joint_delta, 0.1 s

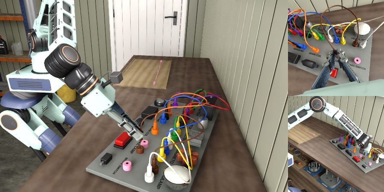R joints 43 49 -23 81 70 57 -107, 528 -463 86, 64 10 -76, 14 -99 -1, 10. Torso joints 267. Base. Camera 600 -1015 446, -8 91 -40, 100 9 0

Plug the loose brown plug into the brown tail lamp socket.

R509506509508513494479490 B500500500
